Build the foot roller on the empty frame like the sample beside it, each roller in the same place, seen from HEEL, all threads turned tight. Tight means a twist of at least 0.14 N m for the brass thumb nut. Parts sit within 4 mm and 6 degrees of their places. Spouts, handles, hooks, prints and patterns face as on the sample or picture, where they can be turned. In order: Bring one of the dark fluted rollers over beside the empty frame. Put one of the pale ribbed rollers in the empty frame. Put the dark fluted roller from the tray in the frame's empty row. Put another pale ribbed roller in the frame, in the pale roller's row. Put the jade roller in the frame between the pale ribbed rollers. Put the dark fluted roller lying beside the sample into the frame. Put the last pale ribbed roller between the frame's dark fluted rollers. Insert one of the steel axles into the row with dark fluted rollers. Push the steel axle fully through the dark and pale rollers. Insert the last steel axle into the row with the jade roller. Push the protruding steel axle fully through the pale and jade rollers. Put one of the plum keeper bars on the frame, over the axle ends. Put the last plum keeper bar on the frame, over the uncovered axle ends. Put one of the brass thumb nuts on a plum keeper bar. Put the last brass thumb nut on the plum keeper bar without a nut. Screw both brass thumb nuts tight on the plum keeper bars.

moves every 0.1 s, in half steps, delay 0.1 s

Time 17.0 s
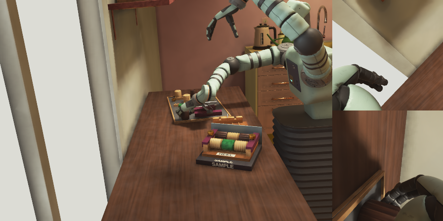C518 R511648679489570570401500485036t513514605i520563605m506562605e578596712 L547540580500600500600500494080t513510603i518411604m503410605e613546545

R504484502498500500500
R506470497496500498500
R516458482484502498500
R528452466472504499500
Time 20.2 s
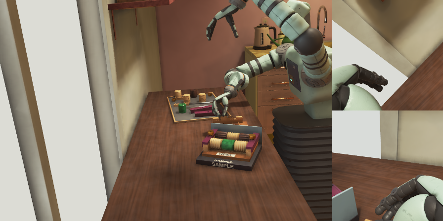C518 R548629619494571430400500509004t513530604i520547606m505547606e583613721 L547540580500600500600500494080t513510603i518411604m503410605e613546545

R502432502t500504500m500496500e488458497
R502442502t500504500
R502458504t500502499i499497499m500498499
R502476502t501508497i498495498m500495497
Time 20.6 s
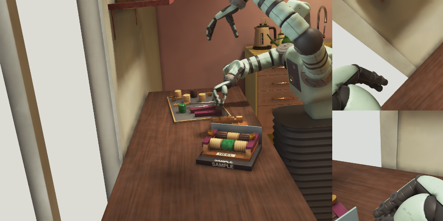C518 R548616619494571430400500509000t513534605i520543606m505543606e580605720 L547540580500600500600500494080t513510603i518411604m503410605e613546545

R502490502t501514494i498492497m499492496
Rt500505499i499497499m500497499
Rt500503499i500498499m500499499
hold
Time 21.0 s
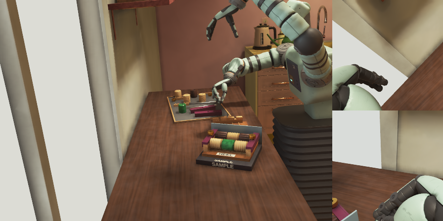C518 R548615619494571430400500509000t513535604i520541605m505541605e580603719 L547540580500600500600500494080t513510603i518411604m503410605e613546545

R503498510502500500500t500499500i500502501m500503501
R502500520506500499500t500487501i503515502m501515502
R499500538514500500500t500475501i502529502m501525502
R497504561524500499500t500473500i502531500m500526500
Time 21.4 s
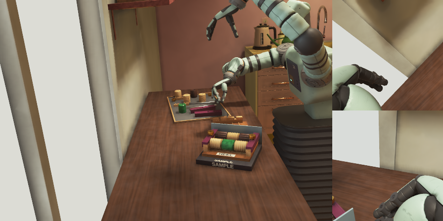C518 R548615622494574433400500509006t513529605i521546607m506548606e580603721 L547540580500600500600500494080t513510603i518411604m503410605e613546545

R498506583532498498500i499521498m499520499
R496508599540498497500i498511498
R493512610544500497500
R493512614546498497500
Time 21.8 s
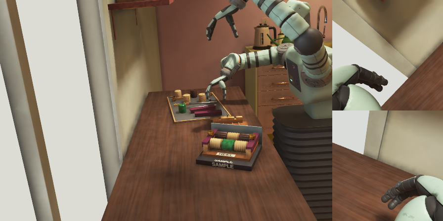C518 R547618642495589454400499508053t512506605i521572606m506572606e580597731 L547540580500600500600500494080t513510603i518411604m503410605e613546545

R495512613546498497500
R495512613546500497500
R494514616546500497500
R494516616548498496500
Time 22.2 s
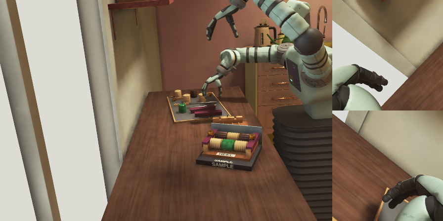C518 R545622668498599486400499506055t512505604i520573606m505573605e583588744 L547540580500600500600500494080t513510603i518411604m503410605e613546545

R493514614548498496500
R493514614546500499500
R493516614546500499500
R493518614546498497500
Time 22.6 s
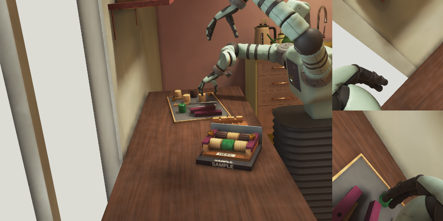C518 R544626694499598521400498505055t512505604i520573606m505573605e588583755 L547540580500600500600500494080t513510603i518411604m503410605e613546545

R494518616546498497500
R496518615548500498500
R495518613546500499500
R493518612546500497500
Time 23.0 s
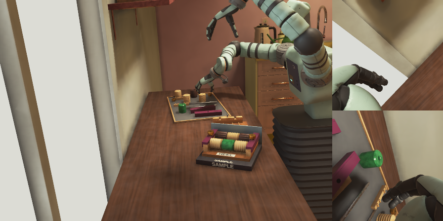C518 R542630720501585553400499503055t512505604i520573606m505573605e594582763 L547540581500600500600500494080t513510603i518411604m503410605e613546545

R496518601542500497500
R496514585534498500500
R497508563526498499500
R501504540518500500500
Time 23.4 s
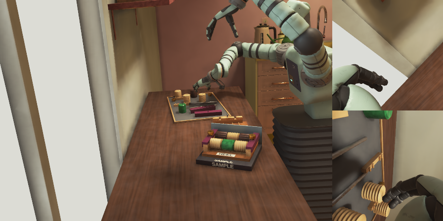C518 R540633741502566575400500502055t512505604i520573606m505573605e600584770 L547540581500600500600500494080t513510603i518411604m503410605e613546545

R501502522
R501500508502500500500
hold
hold
hold
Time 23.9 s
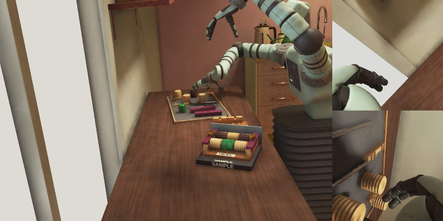C518 R540634746502562578400500502055t512505604i520573606m505573605e601585772 L547540581500600500600500494080t513510603i518411604m503410605e613546545

hold
R502504502
R503516506
R503530510502500502500
R501540512t500503500m500497500
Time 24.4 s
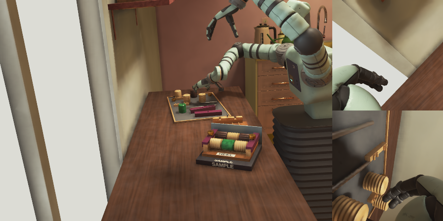C518 R540636746502562578400500502055t512505604i520573606m505573605e601586772 L547540581500600500600500494080t513510603i518411604m503410605e613546545

R502540514t500506500i500497500m500495500
R501534512m500495500
R503526508t500505500m500495500
R503518506t500504500i500497500m500495500
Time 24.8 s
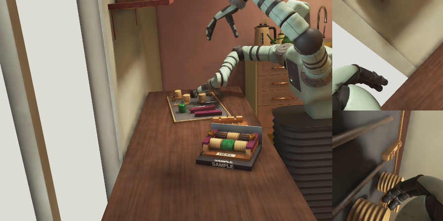C518 R540645749502561579400500503048t513509605i520571606m505569606e602591772 L547540581500600500600500494080t513510603i518411604m503410605e613546545

R502508504t500504500m500495500
Rt500504500i500496500m500495500
Rt501500500i500495500m500497500
Rt500499500m500500499
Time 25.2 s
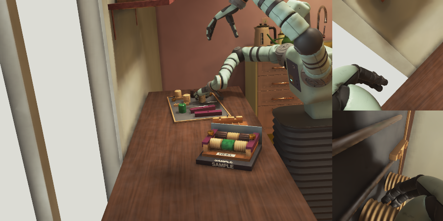C518 R540648750502561579400500502041t512513605i520568606m505564606e602592772 L547540581500600500600500494080t513510603i518411604m503410605e613546545

Ri500494500
Ri500493500
Rt500502500i500498499m500499500
Rt501509499i500497499m500496500
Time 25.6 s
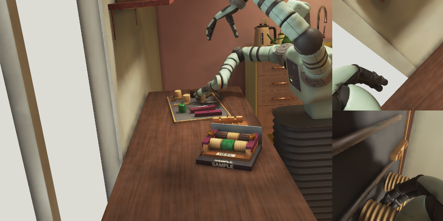C518 R540648750502561579400500502040t512511605i520563606m505564605e602592772 L547540581500600500600500494080t513510603i518411604m503410605e613546545

Rt501516498i499495499m500494499
Rt501519497i499492498m500493498
Rt501517497i499491498m500493498
Rt501517497i499489498m500491498
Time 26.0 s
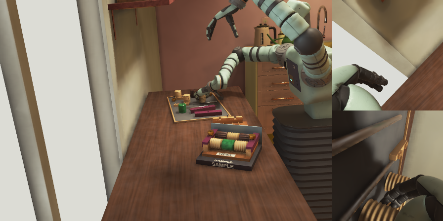C518 R540648750502561579400500502037t513514604i520563606m505563605e602592772 L547540581500600500600500494080t513510603i518411604m503410605e613546545

Ri499490498
R502494500
R502484500
R503472494498500500500
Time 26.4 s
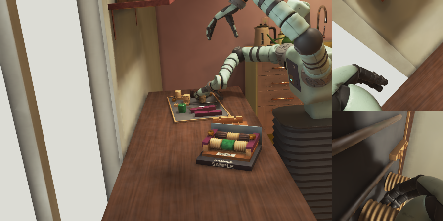C518 R540648750502561579400500502036t513513605i520562605m506562605e602592772 L547540581500600500600500494080t513510603i518411604m503410605e613546545

R509458475490500501500
R514450450482502502500
R519460419472502501500
R522472395464502500500
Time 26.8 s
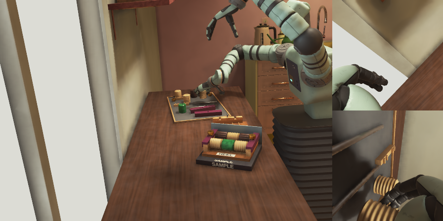C518 R542640744501567574400499503036t513513605i520562605m506562605e601588772 L547540581500600500600500494080t513510603i518411604m503410605e613546545

R524478384460502503500e465486462
R526478384460500503500
R526478384458500501500
R526480384458502501500
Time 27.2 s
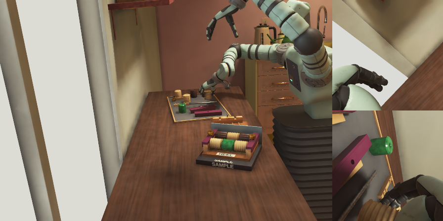C518 R546636719501585552400498504036t513513605i520562605m506562605e595585765 L547540580500600500600500494080t513510603i518411604m503410605e613546545

R526482384458502503500
R526482382458502503500
R526480382458502501500
R526480384458500501500
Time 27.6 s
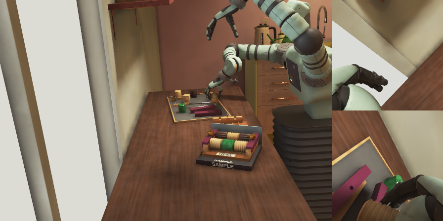C518 R552632692499597523400498506036t513513605i520562605m506562605e588584754 L547540580500600500600500494080t513510603i518411604m503410605e613546545

R527482386456500503500e476526449
R527484386456502503500t502518496e477534444
R524484384458502503500e479534440
R524482384458500503500
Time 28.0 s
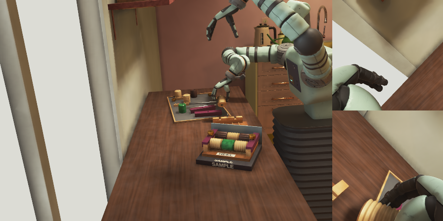C518 R557629665498600492400499507036t513513605i520562605m506562605e582588742 L547540580500600500600500494080t513510603i518411604m503410605e613546545

R526484384456500503500
R527484386456502503500
R527486386458502503500
R525494390458500503500
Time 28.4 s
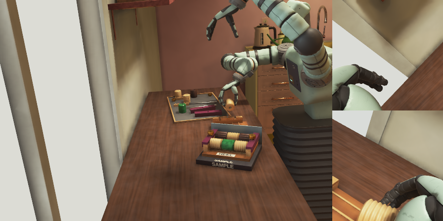C518 R562626638496592462400499508036t513513604i520562605m506562605e579594727 L547540580500600500600500494080t513510603i518411604m503410605e613546545

R520520415466500502500
R514544446478500503500
R509544473488500501500
R505532493
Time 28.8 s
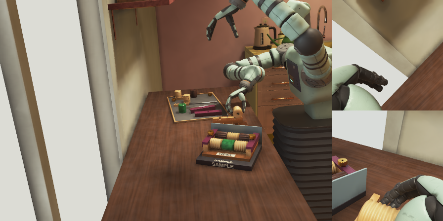C518 R566630618495581441400500509036t513513604i520562605m506562605e580605715 L547540580500600500600500494080t513510603i518411604m503410605e613546545

R502516502
hold
hold
hold
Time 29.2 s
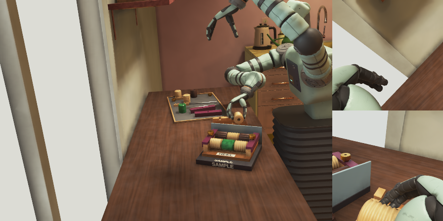C518 R567634617495580440400500509036t513513604i520562605m506562605e581609714 L547540580500600500600500494080t513510603i518411604m503410605e613546545

R502508502498500502500
R502518504498498502500
R502528504498498500500
R502536502498498500500
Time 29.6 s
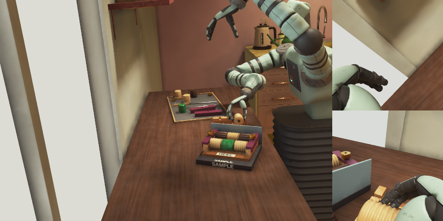C518 R567637617495579439400500508036t513513604i520562605m506562605e582611715 L547540580500600500600500494080t513510603i518411604m503410605e613546545

R504536502
R504530500
R502522500
R502512500t501513498i499493499m499493498e502500498
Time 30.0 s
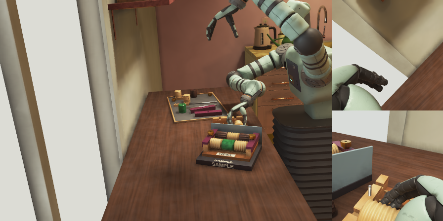C518 R567645617495579438400500507036t513513604i520562605m506562605e584616716 L547540580500600500600500494080t513510603i518411604m503410605e613546545

R502504500t500505500i500498500m500498500
Rt500499500i500501500m500501500
Rt500499500i500501500
Rt500499500i500502500m500502500
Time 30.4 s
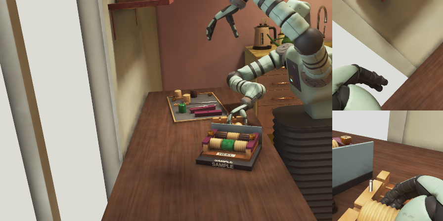C518 R567647616495579438400500507038t513512605i520563606m505563605e584617716 L547540580500600500600500494080t513510603i518411604m503410605e613546545

Rt500498500i500502500m500502500
Rt500495500i500507500m500507500
Ri500506500m500506500
Rt500498500
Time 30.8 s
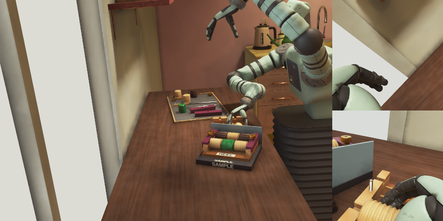C518 R567647616495579438400500507044t513510605i520566606m506566605e584617715 L547540580500600500600500494080t513510603i518411604m503410605e613546545

hold
Rt500501500
Rt500501500
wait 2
R502484504
R501470508502500500500t500497500i500503500m500503500
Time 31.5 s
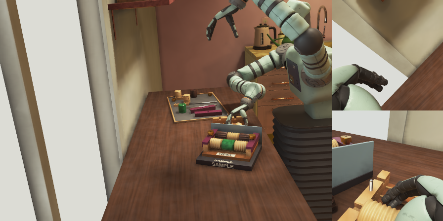C518 R567647616496579438400500507050t513508605i520570606m506570605e584617715 L547540580500600500600500494080t513510603i518411604m503410605e613546545

R495460529508500499500
R487456558514502498500
R480468587522502497500t500499500e487450560
R475484610530502496500
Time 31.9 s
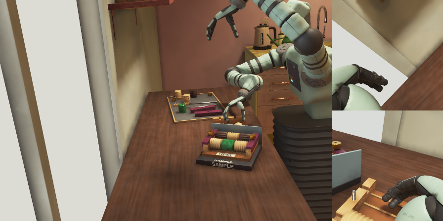C518 R564639625496583445400500508055t513506605i520573606m506573605e582611720 L547540580500600500600500494080t513510603i518411604m503410605e613546545

R472490620534502496500
R472490622534502494500
R470490620534504494500
R470492620534504496500
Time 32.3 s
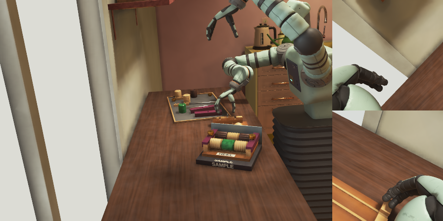C518 R558638652498594466400502510055t513505605i520573606m506573605e582601737 L547540580500600500600500494080t513510603i518411604m503410605e613546545

R472492622536502496500
R472492622536502496500
R470494622534502496500
R470494622534504494500
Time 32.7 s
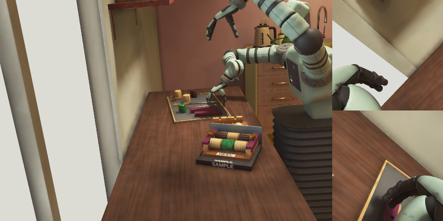C518 R551637679501600491401502512055t513505605i520573606m506573605e587591753 L547540580500600500600500494080t513510603i518411604m503410605e613546545

R472494622534504494500
R472492620534502496500
R470492620534502496500
R472494620534504496500
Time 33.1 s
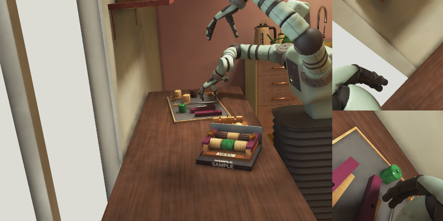C518 R545636707505599516401502514055t513505605i520573606m506573605e595586765 L547540581500600500600500494080t513510603i518411604m503410605e613546545

R472496618534504496500
R472494618534502496500
R472494618534502496500
R472494618534502496500
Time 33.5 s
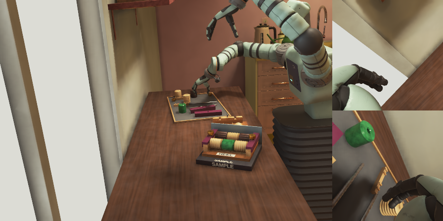C518 R538635734509591540401502517055t513505605i520573606m506573605e602584772 L547540581500600500600500494080t513510603i518411604m503410605e613546545

R472496618534502498500
R472496616532502498500
R476496602528502497500
R480496583524502499500
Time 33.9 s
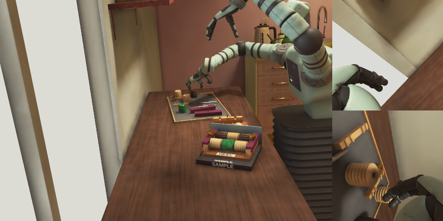C518 R532634761513579561402501519055t513505605i520573606m506573605e606584776 L547540581500600500600500494080t513510603i518411604m503410605e613546545

R487496556518500500500
R492496533512500499500
R498496516
hold
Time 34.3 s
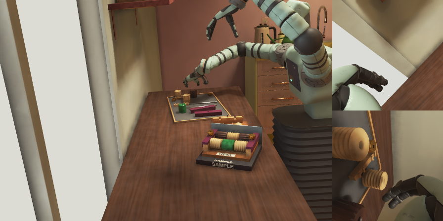C518 R529633773515571569402501520055t513505605i520573606m506573605e607585777 L547540581500600500600500494080t513510603i518411604m503410605e613546545

R502498498500500502500
R502498498
hold
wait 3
R502496498
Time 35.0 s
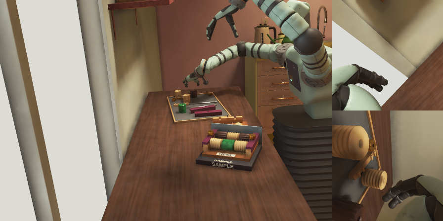C518 R529633773514571569402500520055t513505605i520573606m506573605e607585777 L547540581500600500600500494080t513510603i518411604m503410605e613546545

hold
hold
hold
R502506502
R505518505
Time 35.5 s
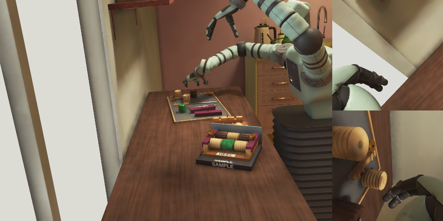C518 R529633773514571569402500520055t513505605i520573606m506573605e607585777 L547540581500600500600500494080t513510603i518411604m503410605e613546545

R505532509
R504542514t500503500i500498500m500497500
R504540514t500505500i500496500m500495500e498514498
R505534511
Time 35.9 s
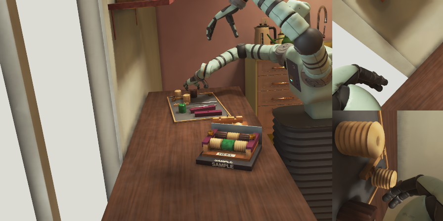C518 R529641775514571569402500520055t513506605i520573606m506573605e607589777 L547540581500600500600500494080t513510603i518411604m503410605e613546545

R505526507t500505500i500496500m500495500
R504518503t500504500i500495500m500495500
R502508502t500504500i500495500m500495500
Rt500504500i500495500m500495500
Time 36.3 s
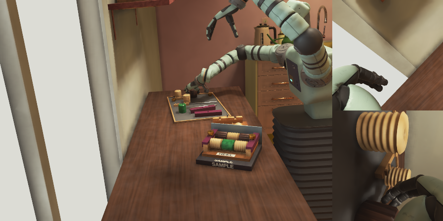C518 R529647777514571569402500520044t513511605i520568606m506567605e608591777 L547540581500600500600500494080t513510603i518411604m503410605e613546545

Rt500504500i500495500m500495500
Rt500499500i500494500m500500499
Rt500503499i499498499m500498499
Rt501510498i499497499m500496498
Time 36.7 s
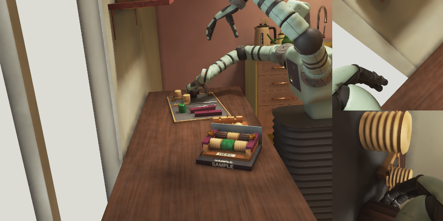C518 R529648777514571569402500520039t513511605i521563606m506563605e607591777 L547540581500600500600500494080t513510603i518411604m503410605e613546545

R504494500t501518497i499495499m500493498
R504482500t501518497i499493499m500492498
R502468498i499492498
R504446483496500500500i499491498m499491498
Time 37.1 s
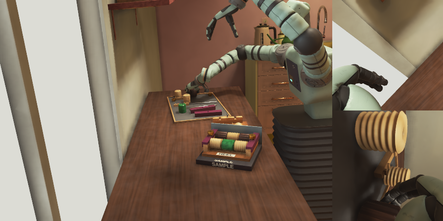C518 R530646777514571569402500520036t513514604i520563605m506563605e608590777 L547540581500600500600500494080t513510603i518411604m503410605e613546545

R506432463488500501500
R512448428478498503500i499492499
R516472395470498506500e484486488
R518486379466498506500e478492483
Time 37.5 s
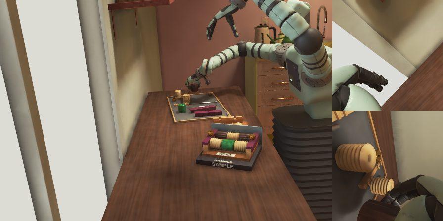C518 R531635764512579560402501519036t513514604i520563605m505562605e608585778 L547540581500600500600500494080t513510603i518411604m503410605e613546545

R517492375464498504500e473496477
R518494377462498505500
R519498377462498505500
R517496375462498505500
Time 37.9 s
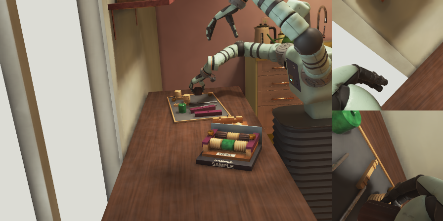C518 R534634736507592537401501517036t513514604i520563605m505562605e604584774 L547540581500600500600500494080t513510603i518411604m503410605e613546545

R518496377462498505500
R518496377462498505500
R517498377462498505500
R518498379462498505500
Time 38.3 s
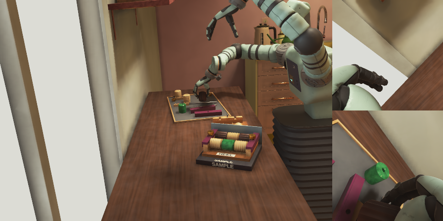C518 R538634708504599510401502515036t513514604i520563605m505562605e597586767 L547540581500600500600500494080t513510603i518411604m503410605e613546545

R518498379462498505500
R520498379464498504500
R519498377463498507500
R518498377463496507500
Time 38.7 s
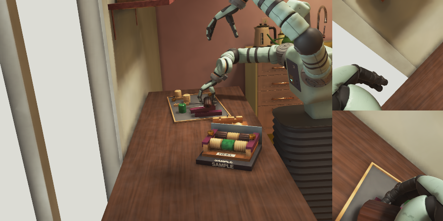C518 R541634680500599483401503513036t513514604i520563605m505562605e589591757 L547540580500600500600500494080t513510603i518411604m503410605e613546545

R518500379462496505500
R518500379462498505500
R518500379463498507500t500516497
R518500379463498507500
